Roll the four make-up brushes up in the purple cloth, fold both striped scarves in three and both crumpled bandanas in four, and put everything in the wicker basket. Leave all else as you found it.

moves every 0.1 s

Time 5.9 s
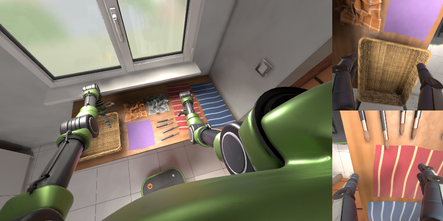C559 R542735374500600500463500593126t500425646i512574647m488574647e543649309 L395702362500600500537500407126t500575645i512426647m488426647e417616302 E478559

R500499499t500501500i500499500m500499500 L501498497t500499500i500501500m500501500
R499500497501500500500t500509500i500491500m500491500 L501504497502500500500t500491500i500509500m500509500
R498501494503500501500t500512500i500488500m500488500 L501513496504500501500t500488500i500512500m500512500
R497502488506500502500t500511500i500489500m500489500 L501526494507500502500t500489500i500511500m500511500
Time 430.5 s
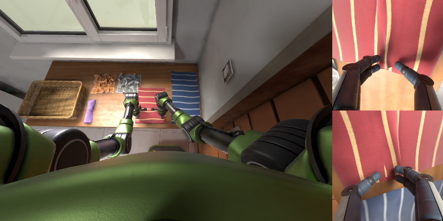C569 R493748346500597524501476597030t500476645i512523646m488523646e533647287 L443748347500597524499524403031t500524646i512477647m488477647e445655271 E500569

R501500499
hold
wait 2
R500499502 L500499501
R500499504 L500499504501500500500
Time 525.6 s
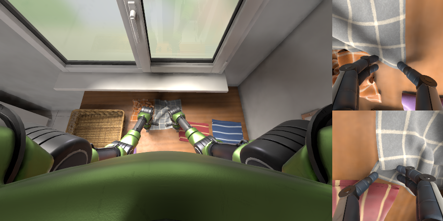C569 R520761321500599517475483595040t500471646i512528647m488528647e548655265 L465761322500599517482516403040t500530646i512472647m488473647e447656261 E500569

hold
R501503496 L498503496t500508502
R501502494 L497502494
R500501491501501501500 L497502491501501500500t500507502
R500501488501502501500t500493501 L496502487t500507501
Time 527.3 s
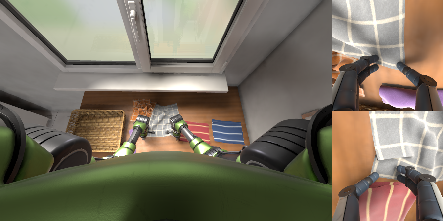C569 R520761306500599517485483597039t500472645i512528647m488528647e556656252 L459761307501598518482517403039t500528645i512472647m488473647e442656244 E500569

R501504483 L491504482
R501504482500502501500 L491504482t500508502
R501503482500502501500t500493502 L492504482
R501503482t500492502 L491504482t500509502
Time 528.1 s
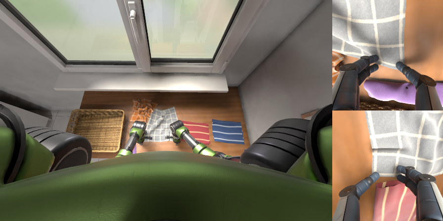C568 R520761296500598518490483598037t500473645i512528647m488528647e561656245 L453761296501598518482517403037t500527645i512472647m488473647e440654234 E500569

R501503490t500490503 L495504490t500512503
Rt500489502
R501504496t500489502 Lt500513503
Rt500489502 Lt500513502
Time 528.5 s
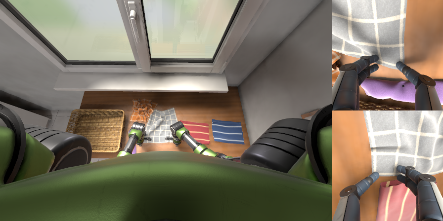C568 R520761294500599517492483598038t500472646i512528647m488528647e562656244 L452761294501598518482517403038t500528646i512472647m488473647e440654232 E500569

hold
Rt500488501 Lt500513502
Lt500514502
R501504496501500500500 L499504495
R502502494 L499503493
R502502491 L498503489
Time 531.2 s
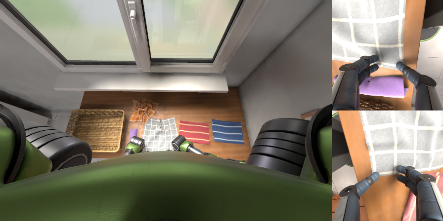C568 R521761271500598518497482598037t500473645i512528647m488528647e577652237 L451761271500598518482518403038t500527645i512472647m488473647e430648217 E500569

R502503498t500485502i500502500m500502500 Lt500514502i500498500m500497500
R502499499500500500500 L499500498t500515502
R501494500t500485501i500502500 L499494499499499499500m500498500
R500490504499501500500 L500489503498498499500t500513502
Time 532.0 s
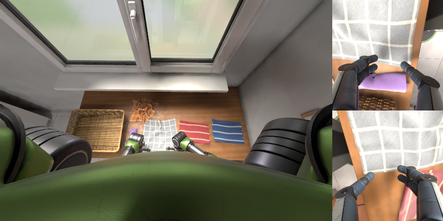C568 R521756274500599515498485599051t500461647i512530647m488529647e575653236 L452756274500599515485515402050t500538647i512471647m488470647e433648218 E500569

R495495533496501500500 L507495533496495500500
R496497535496501500500 L507497535496495500500
R497498535496501500500 L507498535496496500500
R497500536497501499500 L507500536496496500500
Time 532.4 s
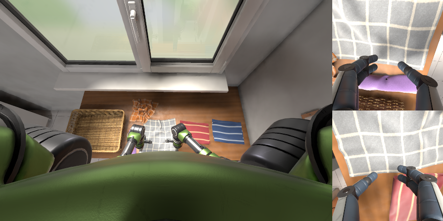C568 R520754286499600509499491600044t500469646i512530647m488529647e566655239 L454754286500600510492510401044t500531646i512470647m488470647e438652227 E500569

R496502536496501499500 L508503537495495500500
R496505535496501500500 L507505535495495500500
R497507532496501500500 L506507532495495499500
R498511523497501500500 L504511522
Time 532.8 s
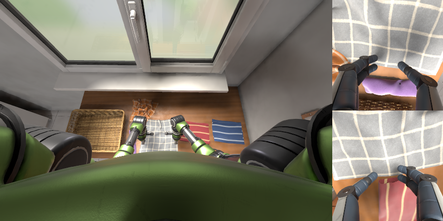C569 R519756298500600504500496600044t500469646i512530647m488530647e557656249 L457756298500600504497504400044t500531646i512470647m488470647e442656241 E500569

R499514513 L503515513498498500500
R500516505499500500500 L501516505
R500515500 L501515501
R500511499 L500510499
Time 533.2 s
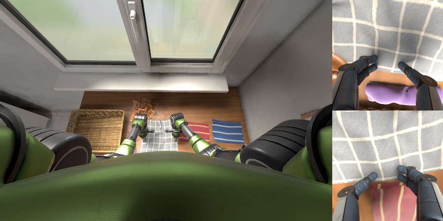C569 R518761301500600502501498600044t500469646i512530647m488530647e554656255 L458761301500600502499502400044t500531646i512470647m488470647e444656248 E500569

hold
L500502499
hold
hold
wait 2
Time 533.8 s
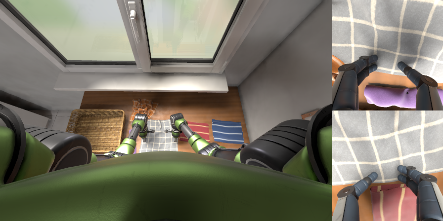C568 R518762302500600502501498600044t500469645i512530647m488530647e553656257 L457762302500600501499501400043t500531645i512470647m488470647e444656249 E500569

R500502500
hold
hold
L500501499
Rt500499501m500501500
Lt500501500
Lm500500499
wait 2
Rt500503500i500496500m500496500 Lt500497500i500504500m500503500
R500501499t500505500i500495500m500495500 Lt500496500i500505500m500504501
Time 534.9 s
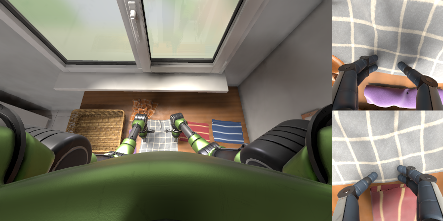C568 R518762302500600501501499600042t500469646i512528647m488529647e553656257 L457762301500600502499502400042t500530645i512472647m488471646e444656249 E500569

Ri500495500m500495500 Li500505500
R500502500t500505500i500495500m500495500 L500502500t500496500i500505500m500504500
Rt500505500i500495500m500495500 Lt500496500i500505500m500505500
Rt500505500i500495500m500495500 Lt500496500i500505500m500505500
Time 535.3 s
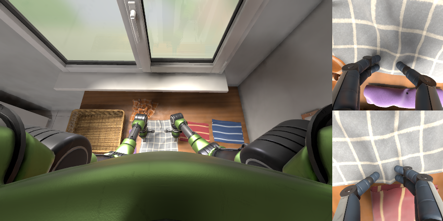C568 R518762302500600501501499600031t500474645i512522647m488523647e553656257 L457762302500600502499502400033t500527645i512477647m488476647e444656249 E500569

Rt500505500i500495500m500495500 L500501500t500496500i500505500m500505500
Rt500505500i500495500m500495500 Lt500496500i500505500m500505500
Rt500505500i500495500m500495500 Lt500496500i500505500m500505500
Rt500504500i500495500m500495500 Lt500496500i500505500m500505500
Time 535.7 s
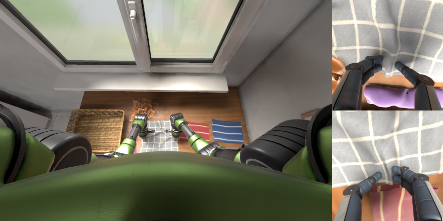C568 R518762302500600502501498600020t500480645i512516647m488517647e553656257 L458762302500600502499502400024t500524645i512483647m488482647e444656249 E500569

Rt500504500i500494500m500495500 L500502500t500496500i500505500m500505500
Rt500504501i500494500m500495500 Lt500496500i500505500m500505500
Rt500504501i500494500m500495500 Lt500496500i500505500m500505500
Rt500504501i500494500m500495500 Lt500496500i500505500m500505500
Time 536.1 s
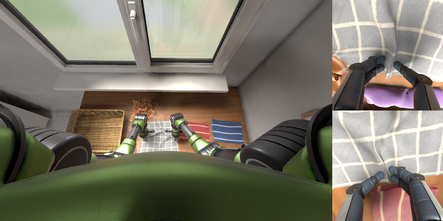C568 R518762302500600502501498600009t500485646i512510647m488511647e553656257 L457762302500600502499502400016t500521645i512488647m488487646e444656250 E500569

Rt500505500i500494500m500495500 L500501500t500496500i500505500m500505500
Rt500505500i500494500m500495500 Lt500496500i500505500m500505500
Rt500505500i500494500m500494500 Lt500496500i500505500m500505500
Rt500500499i500494499m500494500 Lt500496500i500505500m500505500
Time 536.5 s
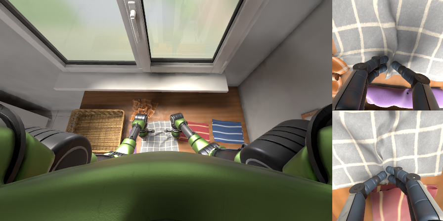C568 R518762302500600502501498600000t500489646i512505647m488507647e553656257 L458762302500600502499502400007t500517645i512493647m488492647e444656249 E500569

Rt500499500m500494500 L500502499t500496500i500505500m500505500
Rt500504498i500496498m500497498 Lt500496500i500505500m500505500
Rt500513495i500491495m500493496 Lt500496500m500505500
R501501498t500520491i500486492m500488493 L500501499t500495500
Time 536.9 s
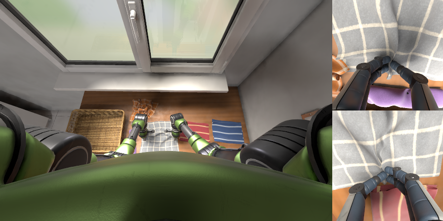C568 R518762302500600502501498600000t500490645i512502646m488502646e553656257 L458762302500600502499502400000t500514646i512498647m488498647e444656249 E500569

Rt500521489i500484491m500486492
R500501499 Lt500496499i500503499m500503499
R500502499t500519490 Lt500488494i500510495m500510495
Ri500485492 Lt500480490i500516492m500516492
Lt500478488i500518490m500518490
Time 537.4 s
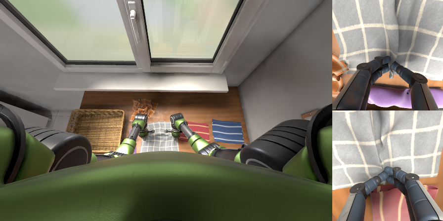C568 R518762302500600502501498600000t500492644i512501646m488502646e553656257 L458762302500600502499502400000t500513645i512499647m488499646e444656249 E500569

Lt500479489m500517491
hold
hold
R500502499
L499502499
hold
hold
L500501498
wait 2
L499502499
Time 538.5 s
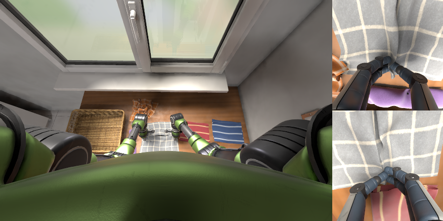C568 R518762302500600502501498600000t500492644i512501646m488502646e553656257 L457762302500600502499502400000t500512645i512500646m488499646e444656249 E500569

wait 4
L500501499
hold
hold
hold
R500500499t500517491i500487493m500488493 L500500498t500482491i500514492m500514492
R500498498t500508496i500497497m500497497 L499498497t500491496i500502497m500502497
R500498497t500496500i500510500m500509500 L499498496t500503500i500487500m500488500
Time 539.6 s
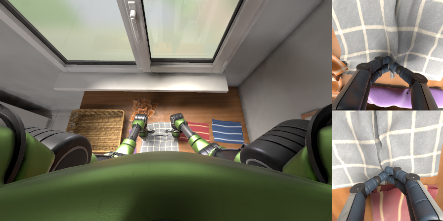C569 R518762301500600502501498600000t500492644i512503646m488504645e553656256 L457762301500600502499502400000t500511644i512498646m488498646e444656249 E500569

R500498497t500491502i500514501m500513501 L500498496t500509501i500482500m500482500
R500499496t500489502i500515501m500514501 L500499495t500511502i500481501m500482501
R500499496i500509501m500508501 L500499495t500507501i500489501m500489501
R501499496t500497500i500503500 L500499495m500496500
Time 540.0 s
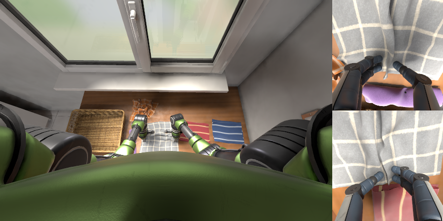C569 R518762300500600502501498600018t500482645i512517646m488517646e554656256 L457762300500600502499502400023t500521645i512480646m488480647e444656247 E500569

R500500496 L500500495i500499500
R500500497 L501500495
R500500497 Li500501500
hold
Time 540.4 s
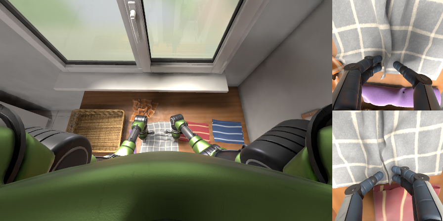C569 R518762299500600502501498600018t500482645i512517646m488517646e554656255 L458762299500600502499502400023t500521645i512480646m488480646e443656246 E500569

L500500498
R500501499 L500501498
R500502499 L500502499
hold
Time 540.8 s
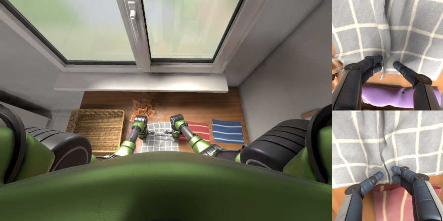C569 R518762299500600502501498600018t500482645i512517646m488517646e554656255 L457762299500600502499502400023t500521645i512481646m488480646e443656246 E500569

hold
Rt500504499i500497499m500497499
Rt500507497i500494498m500494498
Rt500509497i500493498m500493498
Rt500506498
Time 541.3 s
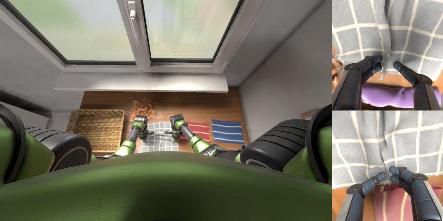C569 R518762299500600502501498600005t500490642i512511645m488511645e554656255 L457762299500600502499502400023t500521645i512481646m488480646e443656246 E500569

Rt500494503i500504502m500504502
Ri500506502m500506502
Lt500499500
Rt500496501
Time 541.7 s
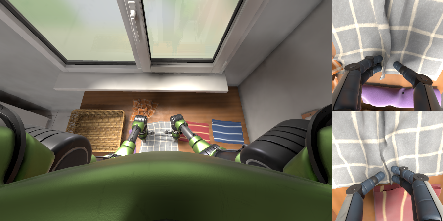C569 R518762299500600502501498600014t500485645i512515646m488515646e554656255 L457762299500600502499502400023t500521645i512481646m488480646e443656246 E500569

hold
Rt500497501
Rt500497501
Rt500492501i500505500m500505500 Lt500499501
R500497499t500485500i500510500m500510500
R500494498t500484500
R500494497t500491500
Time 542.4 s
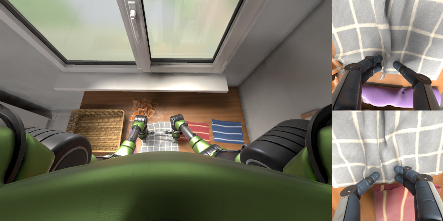C569 R518762299500600502501498600031t500474645i512522646m488522646e554656254 L457762299500600502499502400023t500521646i512481646m488480646e443656246 E500569

R500496497t500500501
R500498496t500501500i500499500m500499500
R500499496t500508498i500493499m500493499
R500500495t500503499i500501500m500501500
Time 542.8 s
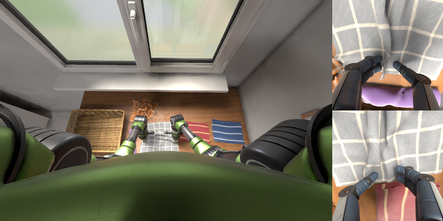C568 R518760298500600502501498600036t500471645i512524646m488524646e555656253 L457762299500600502499502400023t500520646i512481646m488480646e443656246 E500569

R500500496t500502500i500502500 Lt500500499
R500501496t500499501m500504501
R500501497
R500503498
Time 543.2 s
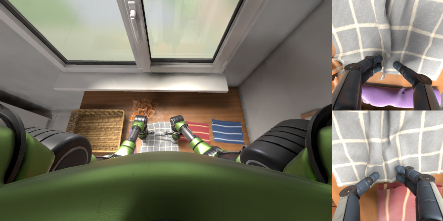C569 R518761297500600502501498600036t500473645i512525646m488526647e555656252 L457762299500600502499502400023t500521645i512481646m488480646e443656246 E500569

R500505499
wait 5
R501501499 L500501499
hold
R500502499 Lt500500501
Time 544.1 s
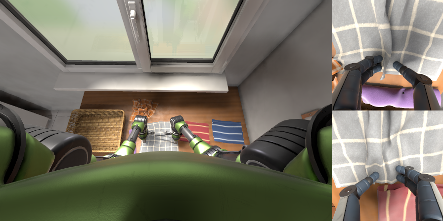C568 R518762297500600502501498600036t500473645i512526646m488526647e555656253 L457762299500600502499502400022t500520645i512481646m488480646e443656246 E500569

L500502499
hold
L500502500
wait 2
Rt500504501i500496501m500494500 Lt500496500i500505500m500504500
Rt500504500i500496500 Lt500495500
Rt500505500i500495500m500494500 Li500505500m500504500
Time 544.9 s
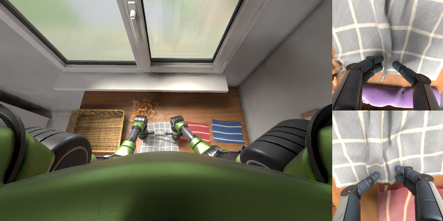C568 R518762297500600502501498600031t500475645i512523647m488523647e555656254 L457762299500600501499501400018t500518646i512484647m488483646e443656247 E500569

Rt500505500i500494500m500494500 Lt500495500i500505500m500504500
Rm500494500 L500501501t500495500i500505500m500504500
Rt500504500i500495500m500494500 Lt500495500i500505500m500504500
R501502500t500504501i500494500m500494500 Lt500495500i500505500m500504500
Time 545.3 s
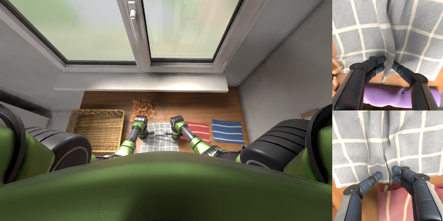C568 R518762297500600502501498600020t500480645i512518647m488516647e555656254 L457762299500600502499502400008t500514646i512489647m488487646e443656247 E500569

Rt500504501i500494500m500494500 L500502500t500495500i500505500m500504500
Rt500504500i500495500m500494500 Lt500495500i500505500m500504500
Rt500505500i500494500m500494500 Lt500495500i500505500m500504500
Rt500505500i500494500m500494500 Lt500495500i500505500m500504500
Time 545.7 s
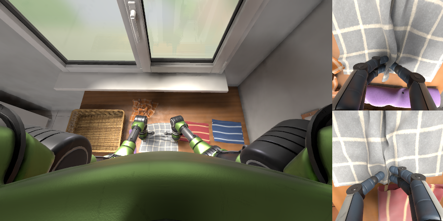C568 R518762297500600502501498600010t500485645i512512647m488511647e555656254 L457762299500600502499502400001t500510646i512493647m488491646e443656247 E500569

Rt500504500i500494500m500494500 Lt500494499i500506499m500505500
Rt500504501i500494500m500494500 L500502500t500493499i500506499m500505500
Rt500504500i500494499m500494499 Lt500498499i500502499m500506500
Rt500505500i500494499 L500502500m500507499
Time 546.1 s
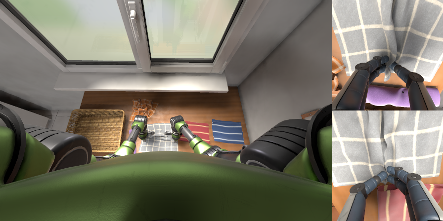C568 R518762297500600502501498600000t500490646i512506647m488504647e555656253 L457762299500600502499502400000t500510647i512495648m488493648e443656246 E500569

Rt500505498i500495498m500495498 Lt500491496i500507497m500505497
Rt500513494i500489495m500489495 Lt500483492i500513494m500510494
R500502500t500520489i500484491m500483491 Lt500476488i500519491m500515492
Rt500521489i500483491m500482491 Lt500475486i500520490m500517491
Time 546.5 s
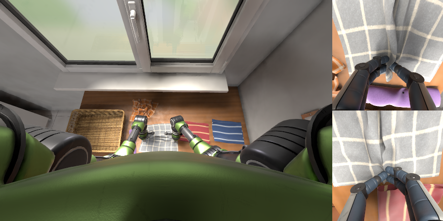C568 R518762297500600502501498600000t500491645i512504647m488503647e555656253 L457762299500600502499502400000t500510646i512495648m488494647e443656246 E500569

Rt500521489
hold
hold
hold
R501502499
L500502499
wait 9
R501497500 L499497500
R501491501 L499492500
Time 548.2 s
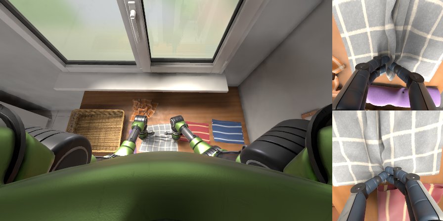C568 R518762297500600502501498600000t500492645i512503646m488503647e555656253 L457761299500600502499502400000t500507645i512496647m488495646e443656246 E500569

R501487502 L499487501
R501485502 L499485500t500478488
R501489501 L500489499
L500494499
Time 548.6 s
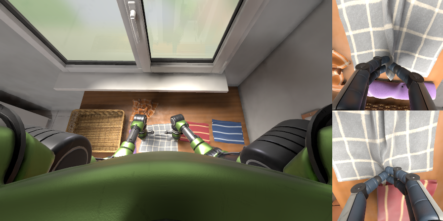C569 R518758298499600502501498600000t500492645i512503646m488503647e556656251 L457757299500600502499502400000t500507645i512496647m488495646e443656243 E500569

hold
hold
hold
hold
R500500499
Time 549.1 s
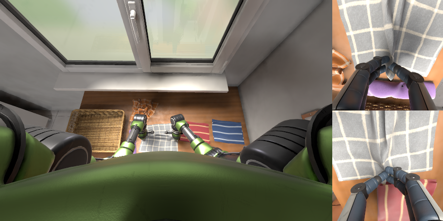C569 R518757298500600502501498600000t500492645i512503646m488503647e556656251 L457757299500600502499502400000t500507645i512496647m488495646e443656243 E500569

hold
R500501499 L501500500
hold
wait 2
R500496499501500499500 L500497499501500500500
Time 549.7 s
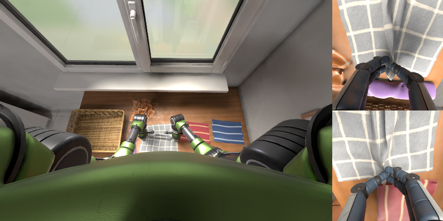C569 R518757298500600502501498600000t500492645i512503646m488503647e556656251 L457757299500600502499502400000t500507645i512496647m488495646e443656244 E500569

R500491500502500499500 L499493499502500500500
R500485500504500500500 L499488500504499500500
R500480501506500500500 L499484500505499500500
R500476501507500500500 L499481501506500500500
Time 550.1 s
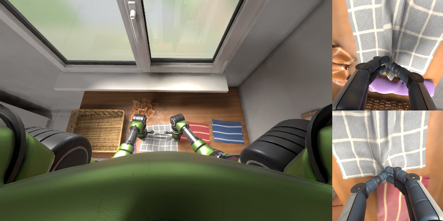C569 R518752298500600507501493600000t500492645i512503646m488503647e558656248 L457753300500600506500506400000t500507645i512496647m488495646e442655240 E500569

R500474501508500500500 L499479501507500500500
R499473502508500500500 L499478502507500500500
R499473503508500500500 L499477502507500500500
R499473504507500500500 L499476504507500500500
